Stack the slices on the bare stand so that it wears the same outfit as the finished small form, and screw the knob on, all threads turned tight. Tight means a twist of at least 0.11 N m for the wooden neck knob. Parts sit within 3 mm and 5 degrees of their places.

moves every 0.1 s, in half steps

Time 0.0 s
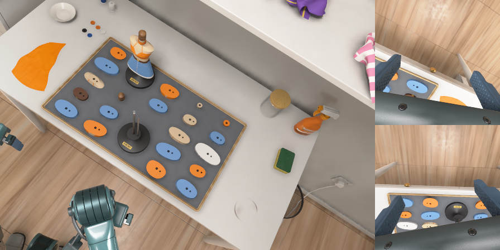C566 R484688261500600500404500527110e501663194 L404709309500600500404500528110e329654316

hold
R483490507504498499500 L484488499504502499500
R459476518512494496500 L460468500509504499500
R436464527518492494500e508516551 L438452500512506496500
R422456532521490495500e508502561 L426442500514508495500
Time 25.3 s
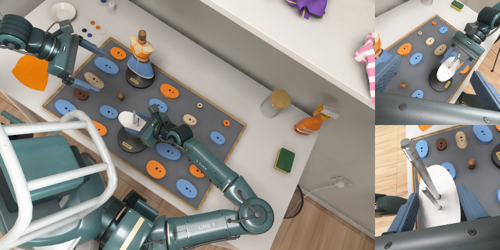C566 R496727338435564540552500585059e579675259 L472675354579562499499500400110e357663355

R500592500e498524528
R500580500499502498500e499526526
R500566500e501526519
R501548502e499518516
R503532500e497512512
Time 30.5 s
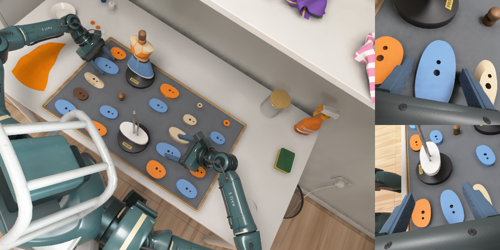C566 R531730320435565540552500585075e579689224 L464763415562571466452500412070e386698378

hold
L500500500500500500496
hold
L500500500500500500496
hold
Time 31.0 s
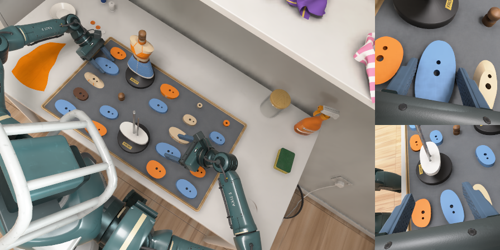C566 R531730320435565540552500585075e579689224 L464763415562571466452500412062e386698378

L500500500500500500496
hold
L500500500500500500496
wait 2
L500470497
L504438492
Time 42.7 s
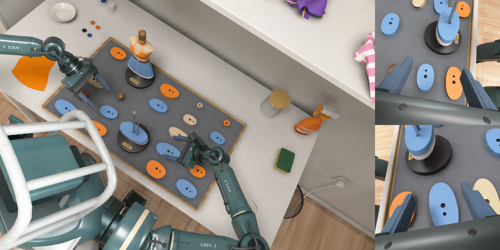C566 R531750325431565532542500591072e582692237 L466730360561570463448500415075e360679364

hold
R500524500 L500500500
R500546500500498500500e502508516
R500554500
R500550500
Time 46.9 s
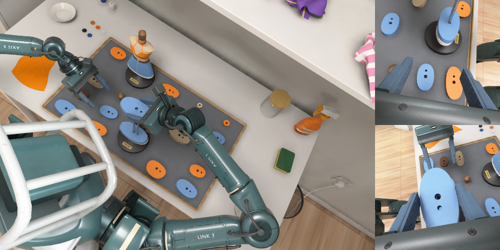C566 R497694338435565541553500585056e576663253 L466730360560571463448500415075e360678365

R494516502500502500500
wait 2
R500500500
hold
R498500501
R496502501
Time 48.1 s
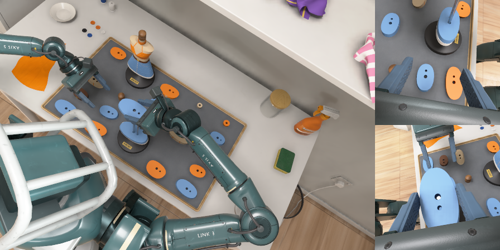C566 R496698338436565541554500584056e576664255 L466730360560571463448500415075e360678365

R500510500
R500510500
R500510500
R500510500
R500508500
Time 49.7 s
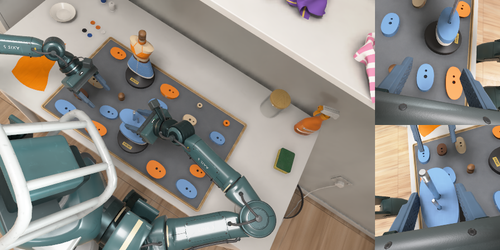C566 R496720338435564541553500585056e578670258 L466730360560571463448500415075e360679365

R500602500
R500592500
R501578502
R500556500
R502538499
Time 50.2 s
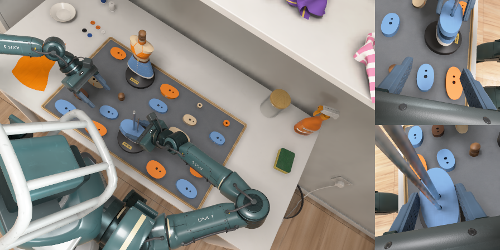C566 R495742338435564540553500585056e579679264 L466730360560571463448500415075e360679365

R502518499
R500506500
hold
hold
R501500502500500500516
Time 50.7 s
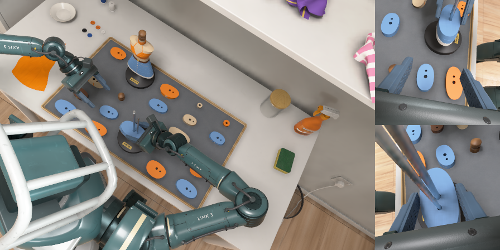C566 R496745338435565540553500585056e579680265 L466730360560571463448500415075e360679365

hold
R500500500
hold
hold
hold
R524488485 L477514502500500500496
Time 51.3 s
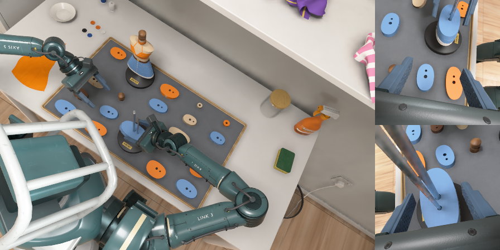C566 R496745338435565540553500585072e579680265 L466730360560571463448500415075e360679365

R548476470 L451528504500502500500
R562468460 L430538502500502500496
R566468459e510514401 L421546503
R576468462e502514402 L418548503500502500496
R582466463500498500500e495516409 L420546502
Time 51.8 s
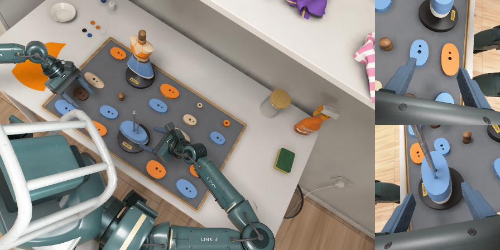C566 R512737328435565541553500585072e582684241 L448740361560570462447500415065e347689353

R583468464e491516420 L424544504501502502500
R576470469500498500500e490514435 L431540504
R564476476500498500500e490508453 L445534503498502501500
R549484482500498500500 L460524502498502501500e485510476
R526492491 L477514502e493500490
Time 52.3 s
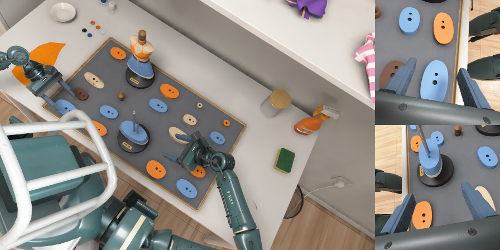C566 R530730321435564540552500585072e579687225 L432749362560570461446500416065e338697341

hold
hold
R500500500
L500504500
L499524498500502500500
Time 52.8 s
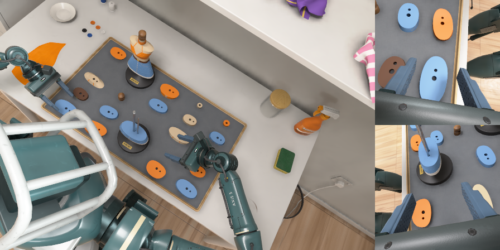C566 R531730320435564540552500585072e579687224 L431750362559571461446500416065e338696341

L500544497
L500550497
L500546497
L500538500
L500530500
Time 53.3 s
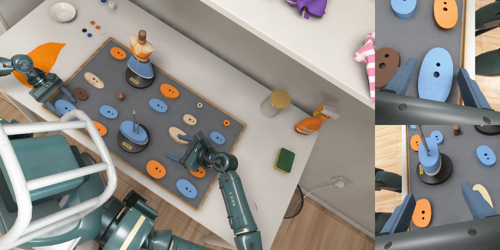C566 R531730320435564540552500585072e579687224 L431762362559570460445499417065e340695345

L500516500
hold
hold
L500500500503500500496
hold
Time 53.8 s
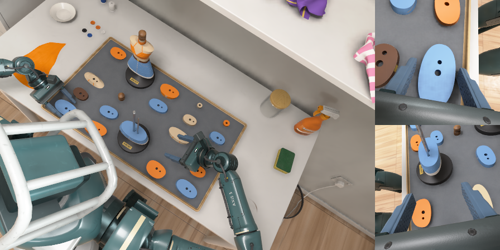C566 R531730320435564540552500585072e579687224 L431764362559571461445500417061e341695345

L500500500500500500500
L500500500500500500496
L500500500
L500500500500500500496
hold
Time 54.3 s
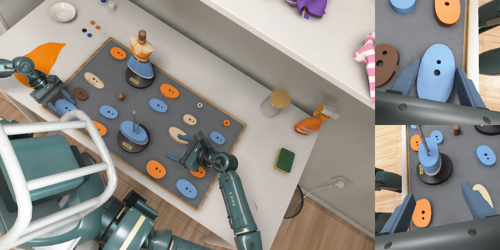C566 R531730320435564540552500585072e579687224 L431764362559571461445500417055e341695345

L500500500500500500496
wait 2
L502468499
L506436498
L521418492
L538414487
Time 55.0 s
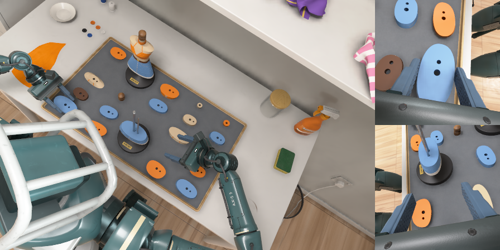C566 R531730320435564540552500585072e579687224 L433753361559571462445500417055e339695342

L551414482499500498500
L559416476
L564418476
L564416476
L564418476499498498500
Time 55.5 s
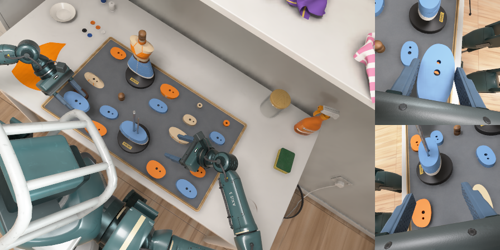C566 R531730320435564540552500585072e579687224 L448730355559571461445500417055e345691351

L564418476
L565418477
L567418476
L568420475500498500500
L567424473
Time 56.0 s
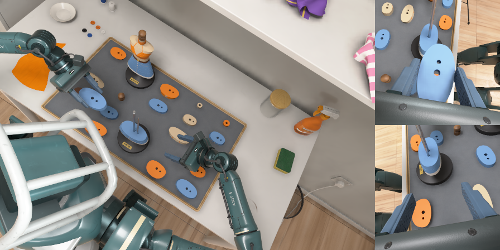C566 R531730320435564540552500585072e579687224 L466708348559571462446500416055e359679363

L572428472e570438531
L576434472499498498500e575434524
L584446469
L587462466
L584482469
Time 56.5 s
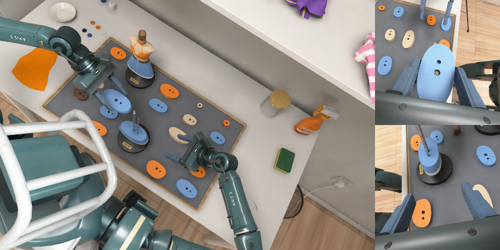C566 R531730320435564540552500585072e579687224 L487693340560571462447500415055e380663371

L572498472
L547514483
L524522492500498500500
L507518500
hold
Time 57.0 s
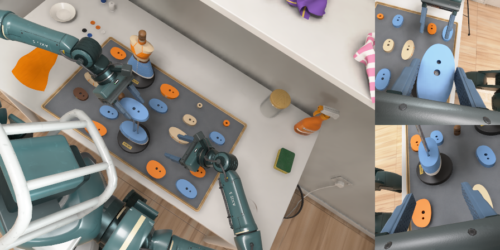C566 R531730320435564540552500585072e579687224 L498696336560571463448500415055e392660373

hold
hold
L500500497
Le499492496
L502502496
L502506499
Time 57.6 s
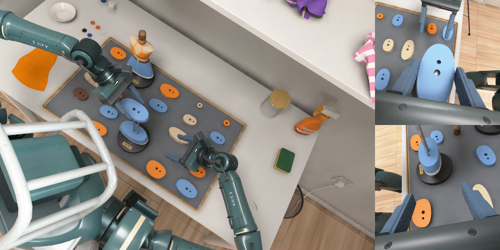C566 R531730320435564540552500585072e579687224 L498696335560571463448500415055e392659372

L500510500
L500512500499500498500
L500512500
L500512500
L500512500
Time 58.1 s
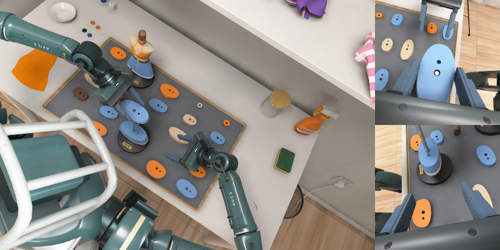C566 R531730320435564540552500585072e579687224 L498699335560570463448500415055e392660373

L500512500
L500508500
L500504500
hold
hold
hold
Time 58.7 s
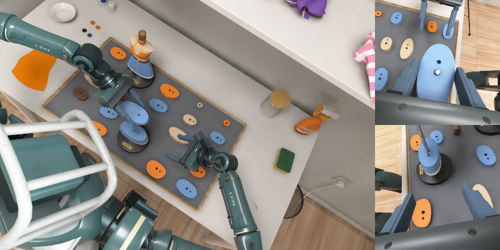C566 R531730320435564540552500585072e579687224 L498701335560570463448500415055e392661373

L500514500
L500530500
L499542498
L499552498
L498570501
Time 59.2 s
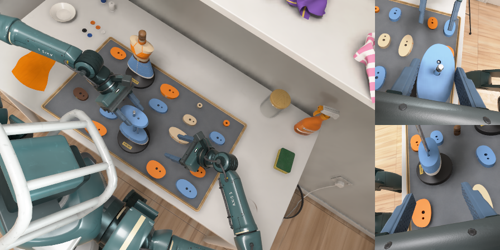C566 R531730320435564540552500585072e579687224 L498709335560570463448500415055e392664374

L500588500e513520511
L500598500
L500598500
L497588500
L497572500
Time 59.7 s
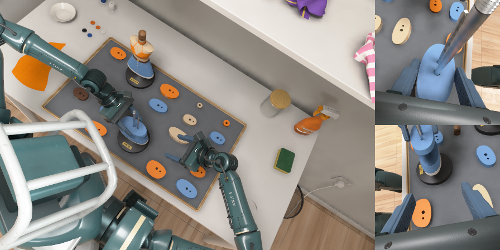C566 R531730320435564540552500585072e579687224 L498733335561570462447500415055e397671378

L500552500
L500536500501500502500
L500518500
hold
hold
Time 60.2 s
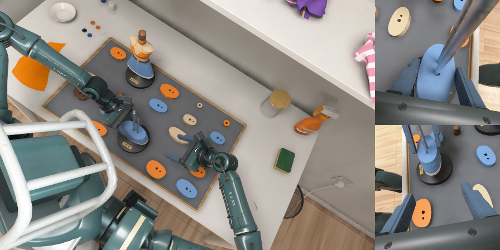C566 R531730320435564540552500585072e579687224 L498742335560571463448500415055e399674379

L500500500500500500516
hold
L500500500
hold
hold
hold
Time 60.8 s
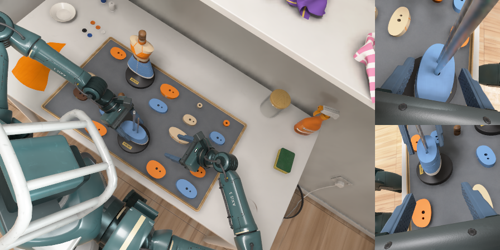C566 R531730320435564540552500585072e579687224 L498742335560571463448500415071e399674379

R513514481499502498496 L476488515
R526530458498504497500 L452476530
R535540440498506497496 L437470539
R539546432496506495500 L433470544
R542548429496506495500 L430474554e406518470
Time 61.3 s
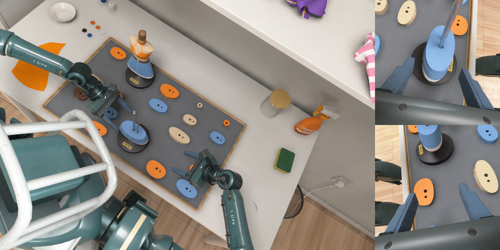C566 R540739307438567541556500583064e575692211 L484735344561570463448500415071e381678376

R541548430496506495500 L428476558
R539544434496506495500 L431478561
R536540441496506495500 L437482559
R530534453496504495500 L448486548
R521526465498504497500 L462488536
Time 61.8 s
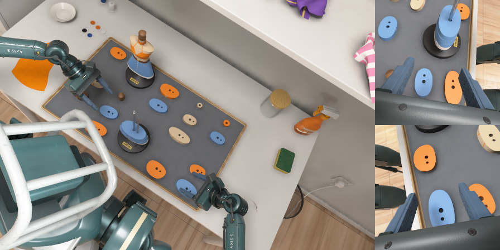C566 R549749292443570542560500580064e565697196 L468730359561570463448500415071e361683366

R513514481e485510483 L480494520
R505504494 L493498508
hold
hold
R500524500
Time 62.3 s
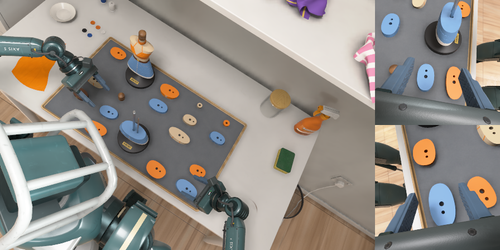C566 R550751290444571543561500580064e563698194 L466730360561570463448500415071e359684365

R500548500
R500554500
R500548500
R500538500
R500530500
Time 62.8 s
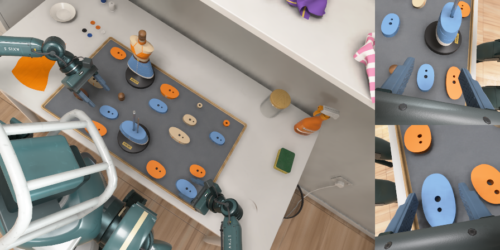C566 R550763290443571543560500580064e566697197 L466730360560571463448500415071e359684365

R500516500
hold
hold
R500500500500500500496
hold
